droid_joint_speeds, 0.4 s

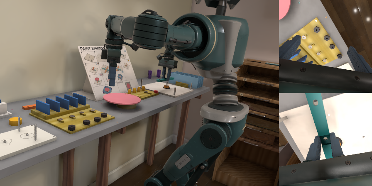R joints 86 66 -99 116 -97 79 -38, 396 -289 88, 0 1 -100, 100 -3 0, 22. L joints 76 98 -72 133 -86 91 -101, 284 377 179, 0 0 -100, -68 73 0, 110. Torso joints 391. Base. Camera -336 1119 389, 53 -81 -25, -82 -57 10

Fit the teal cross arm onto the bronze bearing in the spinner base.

[-0.18, 0.17, 0.11, -0.35, 0.01, -0.08, -0.57, 0.89, -0.02, 0.00, -0.03, 0.00, -0.03, -0.04, 0.00, 0.00, 0.011, 0.000, 0.000, 0.000]
